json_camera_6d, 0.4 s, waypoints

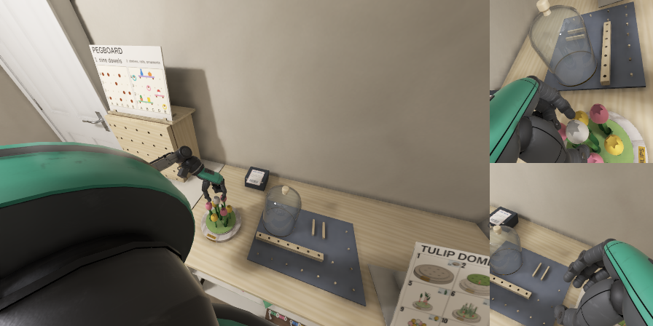R 400 112 237, -40 64 66, 29 -59 75, 30, tips 15 24 125, 21 69 126, 4 70 125, -12 70 122, -28 72 109. L -118 145 673, 3 91 40, -99 9 -11, 23, tips 16 -20 124, 15 -73 125, 6 -43 74, -10 -40 66, -21 -39 59. Base. Head 42 38. Camera 716, 0 -78 -62
{"right": {"position": [0.400, 0.112, 0.237], "rotation": [-0.868, -0.494, -0.046, 0.295, -0.588, 0.753], "gripper": 0.030, "thumb": [0.015, 0.024, 0.125], "index": [0.021, 0.069, 0.126], "middle": [0.004, 0.070, 0.125], "ring": [-0.012, 0.070, 0.122], "little": [-0.028, 0.072, 0.109]}, "left": {"position": [-0.118, 0.145, 0.673], "rotation": [0.137, 0.397, -0.908, -0.990, 0.085, -0.112], "gripper": 0.023, "thumb": [0.016, -0.020, 0.124], "index": [0.015, -0.073, 0.125], "middle": [0.006, -0.043, 0.074], "ring": [-0.010, -0.040, 0.066], "little": [-0.021, -0.039, 0.059]}, "base": [0.000, 0.000, 0.000], "head": [0.733, 0.665]}

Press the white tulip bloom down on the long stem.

{"right": {"position": [0.400, 0.112, 0.237], "rotation": [-0.869, -0.493, -0.046, 0.294, -0.589, 0.753], "gripper": 0.030, "thumb": [0.015, 0.024, 0.125], "index": [0.021, 0.069, 0.126], "middle": [0.004, 0.069, 0.125], "ring": [-0.012, 0.070, 0.122], "little": [-0.028, 0.072, 0.109]}, "left": {"position": [-0.118, 0.145, 0.673], "rotation": [0.137, 0.397, -0.908, -0.990, 0.085, -0.112], "gripper": 0.016, "thumb": [0.015, -0.025, 0.124], "index": [0.014, -0.066, 0.125], "middle": [0.006, -0.043, 0.074], "ring": [-0.010, -0.041, 0.066], "little": [-0.021, -0.039, 0.059]}, "base": [0.000, 0.000, 0.000], "head": [0.720, 0.663]}
